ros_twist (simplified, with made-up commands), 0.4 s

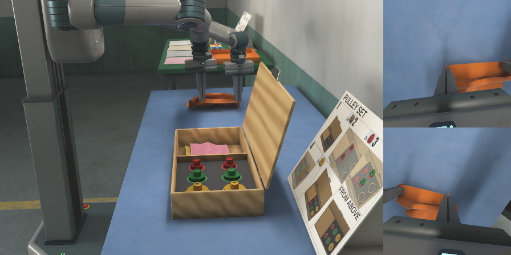R 539 44 871, 1 0 -100, -97 -24 -1, 2. L 700 84 847, -1 -1 -100, -98 -22 1, 2. Base. Camera 518 -1786 1379, -1 94 -33, 100 0 -4

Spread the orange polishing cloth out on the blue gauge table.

right_twist: {linear: {x: -0.031, y: 0.024, z: 0.103}, angular: {x: 0.01, y: 0.00, z: -0.12}}
right_gripper: {position: 0.000}
left_twist: {linear: {x: -0.024, y: 0.006, z: 0.095}, angular: {x: 0.01, y: 0.01, z: -0.09}}
left_gripper: {position: 0.000}
cmd_vel: {linear: {x: 0.000, y: 0.000}, angular: {z: 0.000}}
